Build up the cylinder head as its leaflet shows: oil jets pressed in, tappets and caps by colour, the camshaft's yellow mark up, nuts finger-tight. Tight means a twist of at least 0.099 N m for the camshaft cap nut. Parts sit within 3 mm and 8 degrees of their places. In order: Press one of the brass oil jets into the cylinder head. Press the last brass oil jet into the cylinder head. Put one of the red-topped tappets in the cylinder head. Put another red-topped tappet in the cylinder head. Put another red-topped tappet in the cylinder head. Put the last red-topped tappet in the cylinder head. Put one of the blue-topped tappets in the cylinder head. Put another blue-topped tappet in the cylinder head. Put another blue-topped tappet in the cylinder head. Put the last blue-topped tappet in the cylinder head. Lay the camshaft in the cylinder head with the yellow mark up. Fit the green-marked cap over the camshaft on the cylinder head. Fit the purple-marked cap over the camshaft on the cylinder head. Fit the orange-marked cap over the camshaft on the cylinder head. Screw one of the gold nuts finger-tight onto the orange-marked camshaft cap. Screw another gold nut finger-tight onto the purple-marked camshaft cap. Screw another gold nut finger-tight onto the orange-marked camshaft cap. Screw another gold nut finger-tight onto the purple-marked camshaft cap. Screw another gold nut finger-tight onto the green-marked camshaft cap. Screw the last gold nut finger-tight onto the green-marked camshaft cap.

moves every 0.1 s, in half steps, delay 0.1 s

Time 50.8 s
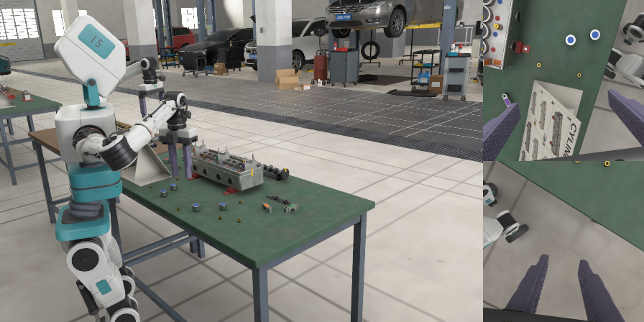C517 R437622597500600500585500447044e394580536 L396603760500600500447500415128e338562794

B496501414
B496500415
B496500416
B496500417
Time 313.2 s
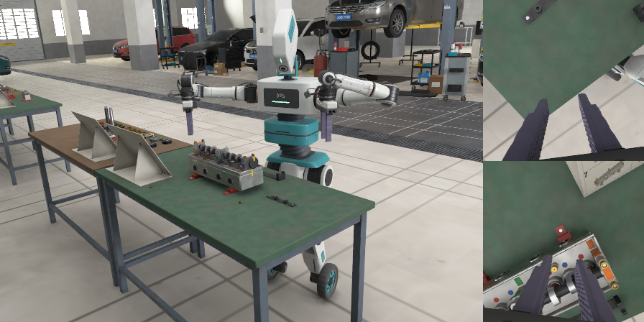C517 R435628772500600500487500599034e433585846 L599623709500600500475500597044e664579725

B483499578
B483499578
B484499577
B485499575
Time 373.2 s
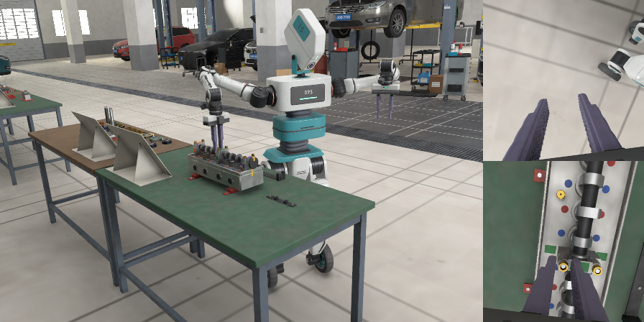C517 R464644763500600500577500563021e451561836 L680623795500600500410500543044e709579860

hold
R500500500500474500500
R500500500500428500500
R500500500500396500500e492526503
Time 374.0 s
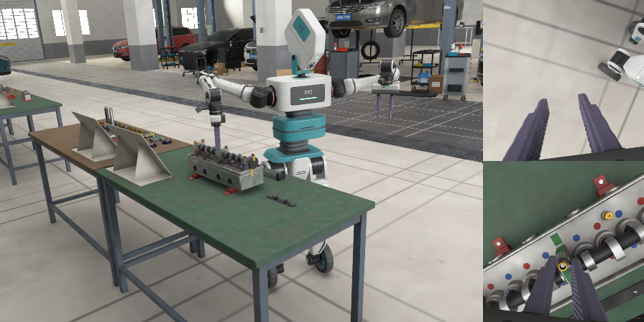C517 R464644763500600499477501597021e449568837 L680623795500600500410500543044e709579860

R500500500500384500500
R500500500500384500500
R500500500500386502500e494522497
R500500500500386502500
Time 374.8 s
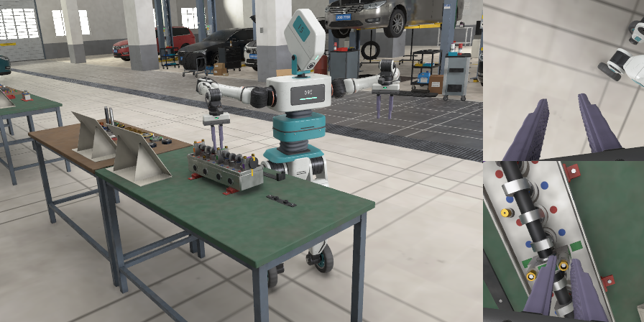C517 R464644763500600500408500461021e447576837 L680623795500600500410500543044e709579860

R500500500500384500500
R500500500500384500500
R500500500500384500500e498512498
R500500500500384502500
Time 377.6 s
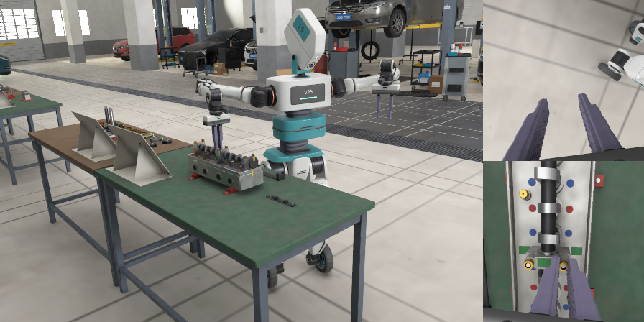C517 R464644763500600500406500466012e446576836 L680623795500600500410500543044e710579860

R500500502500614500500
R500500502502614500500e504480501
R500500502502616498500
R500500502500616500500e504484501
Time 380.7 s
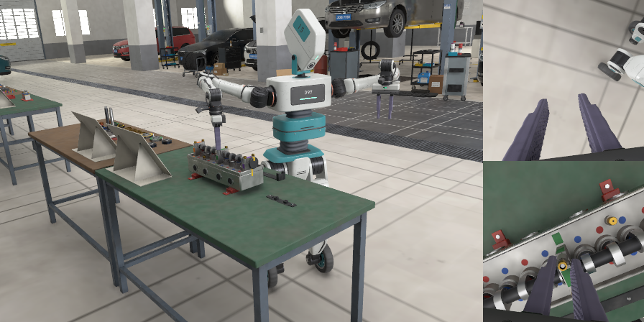C517 R464644763500600499466501594021e448569837 L680623795500600500410500543044e709579860

R500500500502386500500e492522497
R500500500500386500500
R500500500500384500500
R500500500500384502500e494520497
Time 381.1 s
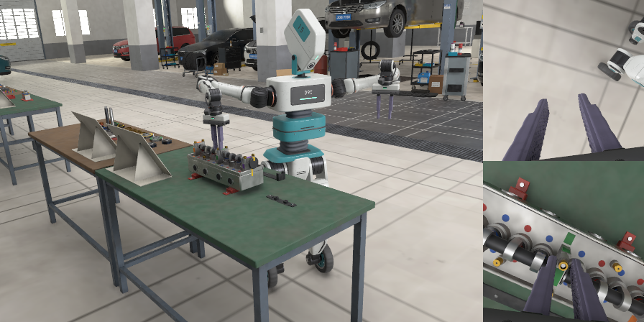C517 R464644763501600500406501535021e447573837 L680623795500600500410500543044e709579860

R500500500500384502500
R500500500500386500500
R500500500500386500500e496518497
R500500500500384500500
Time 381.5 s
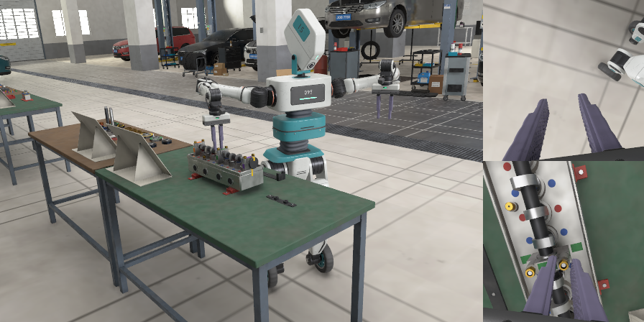C517 R464644763500600500413500451021e446577836 L680623795500600500410500543044e709579860

R500500500500384500500
R500500500500386500500e496518497
R500500500500386502500
R500500500500384500500
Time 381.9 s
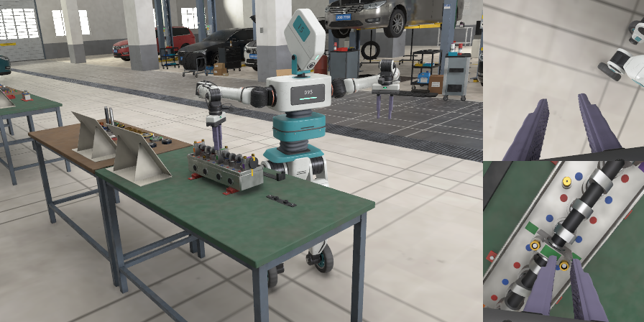C517 R464644763500600500482500402021e446580836 L680623795500600500410500543044e709579860

R500500500500384500500e498514502
R500500500498386500500
R500500500500386500500e498514502
R498500500500384500500
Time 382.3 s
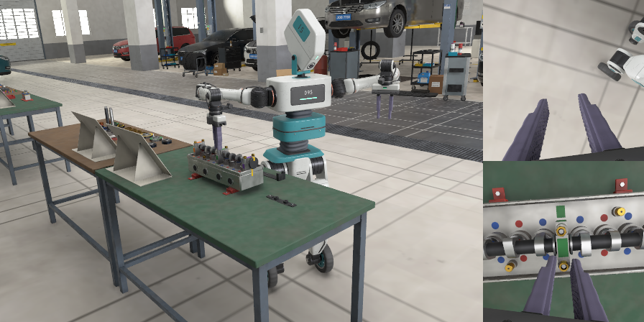C517 R464644763500600500563500423021e445583836 L680623795500600500410500543044e709580859

R500500500500392500479e498512500
R500500500500434500500
R500500500500476500500
hold
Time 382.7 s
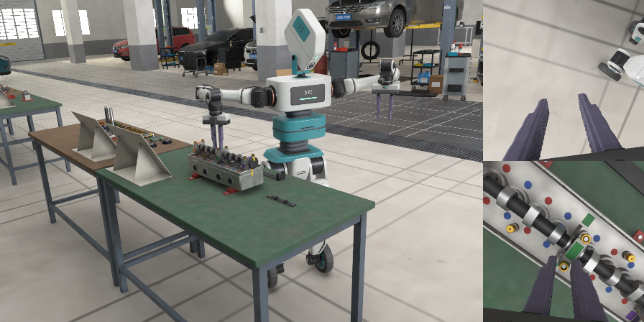C517 R464644763500600500594500465012e445585835 L680623795500600500410500543044e709579860

R500500500
hold
R500500500500510500500
R500500500500550500500
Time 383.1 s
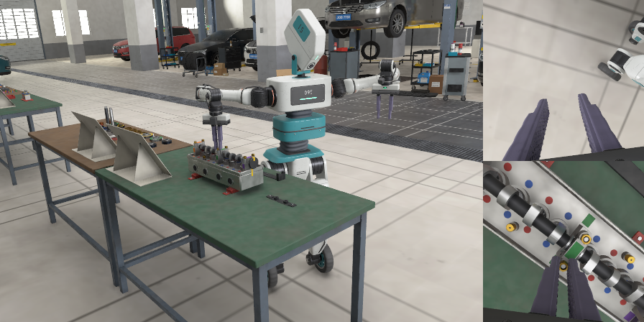C517 R464644763500600500591500458012e445585835 L680623795500600500410500543044e709579860

R500500500500592500500e502492502
R498500500500610500500
R498500500500614500500e501490504
R498500500500616500500
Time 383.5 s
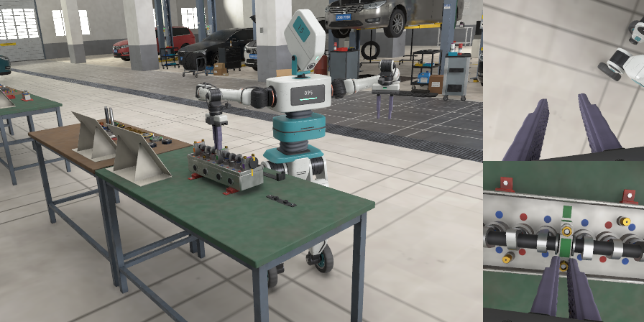C517 R465644763500600500541500409012e445582836 L680623795500600500410500543044e709580859

R498500502500616500500e502492500
R498500502500616500500
R498500502502616500500
R498500502502614500500e502484500
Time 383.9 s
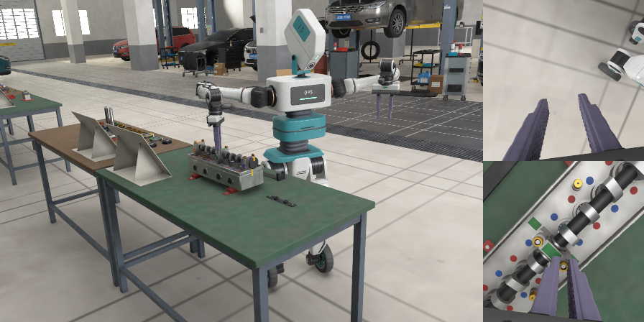C517 R465644763500600500456500410012e446579836 L680623795500600500410500543044e709579860

R498500502502614500500
R498500502502616500500e502486500
R500500502502616500500
R499500504502616500500
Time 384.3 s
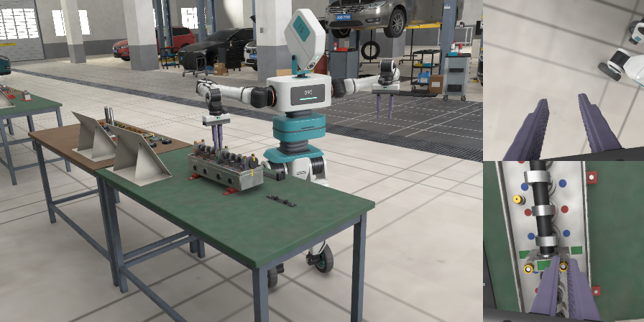C517 R464644763500600500403500476012e447576836 L680623795500600500410500543044e709579860

R499500504502616500500e502486500
R499500504502614500500
R499500504500614498500
R500500502500616498500
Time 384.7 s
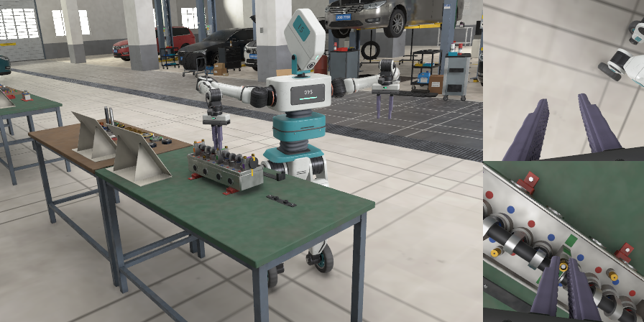C517 R464644763500600499426501568012e447572837 L680623795500600500410500543044e709579860

R500500502502616500500e504482499
R500500502502614500500
R502500502502614498500
R502500502500616498500e506480499
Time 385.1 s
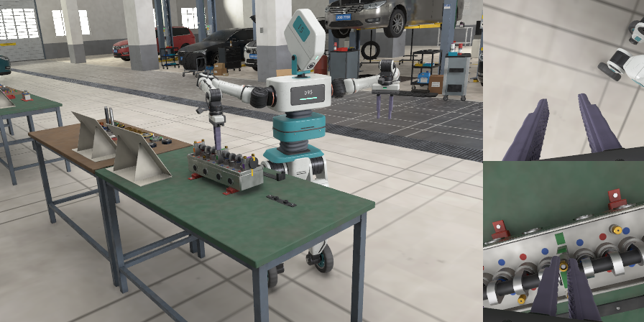C517 R464644763500600500493500600012e449567836 L680623795500600500410500543044e709579859

R502500502500616500500
R502500502500614500500
R500500502500606500500e508478497
R500500500500568500500
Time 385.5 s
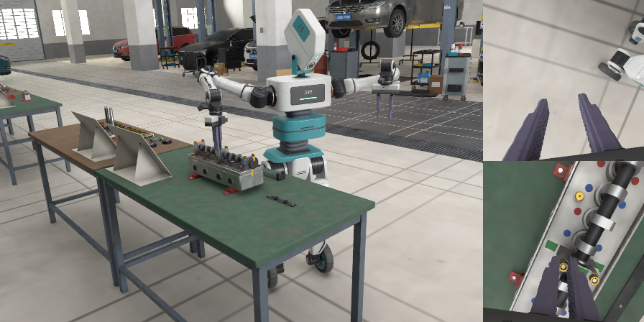C517 R464644763500600500570500571012e450562836 L680623795500600500410500543044e709579860

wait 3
R500500500500500500510
R500500500500500500509
hold
hold
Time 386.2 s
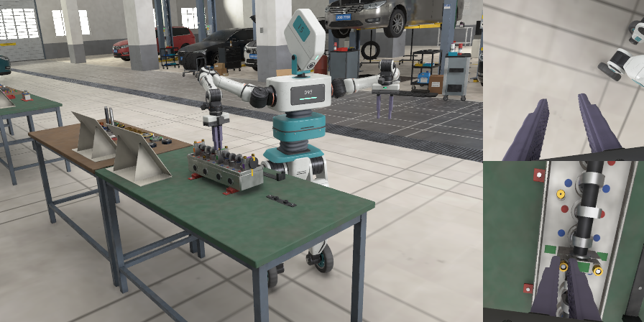C517 R464644763500600500578500563012e451562836 L680623795500600500410500543044e709579860

hold
hold
R500500500500474500500
R500500500500428500500
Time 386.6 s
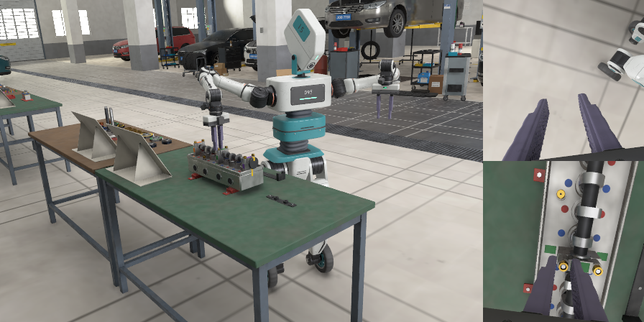C517 R464644763500600500576500565021e451562836 L680623795500600500410500543044e709579860

R500500500500396500500e492526503
R500500500500386500500
R500500500500384500500
R500500500500384500500e492524499
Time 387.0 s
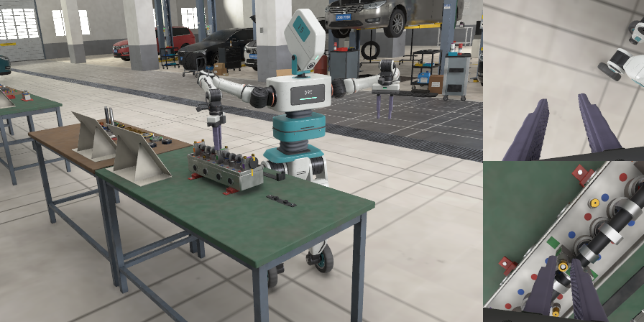C517 R464644763500600499510501600021e449567837 L680623795500600500410500543044e709579860

R500500500500386500500
R500502500500386500500
R500500500500384500500e494522497
R500500500500384502500
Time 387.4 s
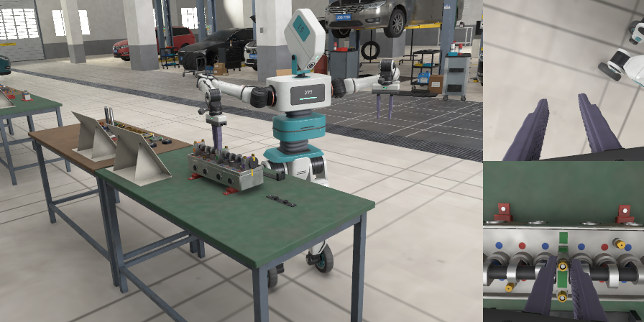C517 R464644763501600499430501571021e448572837 L680623795500600500410500543044e709579860

R500500500500384502500
R500500500500386500500e495522495
R500500500500386500500
R500500500500384502500
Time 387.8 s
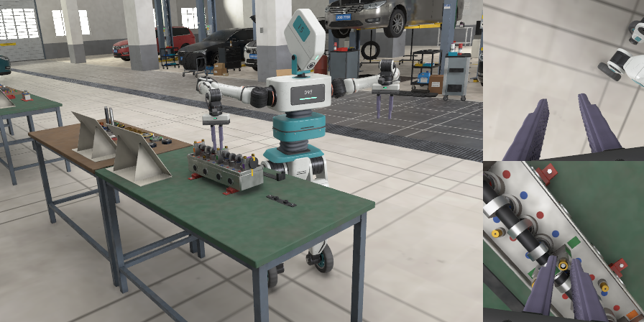C517 R464644763501600500402500481021e447576837 L680623795500600500410500543044e709579860

R500500500500384502500e496516497
R500500500500386500500
R500500500500386500500
R500500500500384500500e497518495
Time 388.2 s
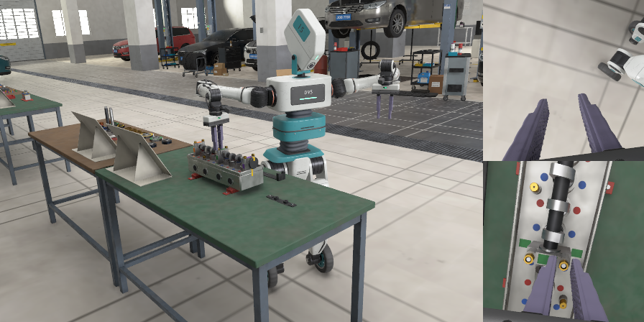C517 R464644763500600500442500419021e446579836 L680623795500600500410500543044e709579860

R500500500500384500500
R500500500500386500500
R500500500500386502500e498512502
R500500500500384502500
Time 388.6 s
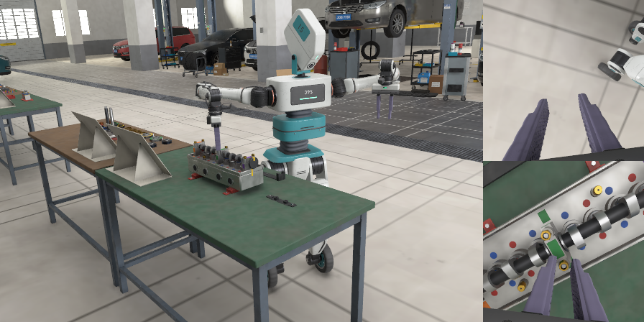C517 R464644763500600500525500403021e445582836 L680623795500600500410500543044e709579860

R500500500500384500500e498514502
R500500500500384500500
R500500500500412500479
R500500500500458500500
